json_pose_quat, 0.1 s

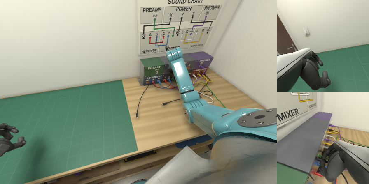R 537 -564 98, 56 -2 -83, -40 -88 -24, 0, tips 16 37 105, 18 58 108, 7 45 62. L 524 242 120, 38 -28 -88, -90 -32 -29, 12, tips 17 -28 107, 17 -66 108, 6 -44 74. Base. Head -33 45. Camera 148 -44 510, 59 -39 -71, -55 -84 0
{"right": {"position": [0.537, -0.564, 0.098], "rotation": [0.059, -0.928, 0.233, -0.284], "gripper": 0.000, "thumb": [0.016, 0.037, 0.105], "index": [0.018, 0.058, 0.108], "middle": [0.007, 0.045, 0.062]}, "left": {"position": [0.524, 0.242, 0.120], "rotation": [0.003, -0.774, 0.584, -0.245], "gripper": 0.012, "thumb": [0.017, -0.028, 0.107], "index": [0.017, -0.066, 0.108], "middle": [0.006, -0.044, 0.074]}, "base": [0.000, 0.000, 0.000], "head": [-0.577, 0.785]}

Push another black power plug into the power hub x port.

{"right": {"rotation": [0.061, -0.930, 0.222, -0.286], "thumb": [0.022, 0.062, 0.087], "index": [0.024, 0.032, 0.087], "middle": [0.007, 0.045, 0.063]}, "left": {"position": [0.525, 0.242, 0.119], "rotation": [0.002, -0.774, 0.584, -0.245]}, "head": [-0.579, 0.785]}
